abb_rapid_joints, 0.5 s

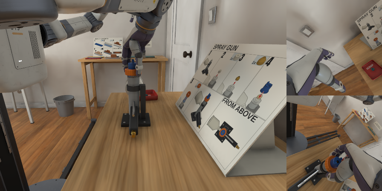R joints 96 34 -86 91 128 -78 -62, 489 -58 185, 0 0 -100, -46 89 1, 58, tips 15 10 124, 24 83 125, 6 83 125, -10 40 66, -21 39 60. L joints 115 60 -75 98 85 -95 37, 537 321 378, 0 0 -100, -100 0 0, 96, tips 15 12 123, 21 -106 124, 4 -106 125, -13 -107 122, -28 -104 102. Torso joints 587. Camera 505 -605 276, 3 95 -31, 100 -3 -1
T_ROB_R: MoveAbsJ [96.1,34.1,-86.5,90.5,127.7,-78.5,-62.0], vmax, fine, tool0;
T_ROB_R: g_MoveTo 57.8;
T_ROB_R: Set_thumb [15.1,10.3,124.3];
T_ROB_R: Set_index [24.0,83.3,125.4];
T_ROB_R: Set_middle [6.3,82.9,125.1];
T_ROB_R: Set_ring [-9.7,40.2,65.8];
T_ROB_R: Set_little [-21.0,39.3,59.6];
T_ROB_L: MoveAbsJ [114.9,60.3,-74.8,98.1,84.7,-95.4,36.8], vmax, fine, tool0;
T_ROB_L: g_MoveTo 96.0;
T_ROB_L: Set_thumb [15.1,12.0,123.1];
T_ROB_L: Set_index [21.1,-105.6,124.2];
T_ROB_L: Set_middle [4.0,-106.2,125.3];
T_ROB_L: Set_ring [-12.5,-106.9,121.5];
T_ROB_L: Set_little [-28.1,-104.4,102.2];
Set_torso [586.8];

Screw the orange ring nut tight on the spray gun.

T_ROB_R: MoveAbsJ [96.9,17.4,-88.2,72.7,130.1,-110.6,-108.8], vmax, fine, tool0;
T_ROB_R: g_MoveTo 57.7;
T_ROB_R: Set_thumb [15.1,10.0,124.4];
T_ROB_R: Set_index [24.0,83.1,125.4];
T_ROB_R: Set_middle [6.3,83.1,125.1];
T_ROB_R: Set_ring [-9.8,40.2,65.7];
T_ROB_R: Set_little [-21.7,39.4,59.2];
T_ROB_L: MoveAbsJ [114.9,60.3,-74.8,98.2,84.7,-95.5,36.9], vmax, fine, tool0;
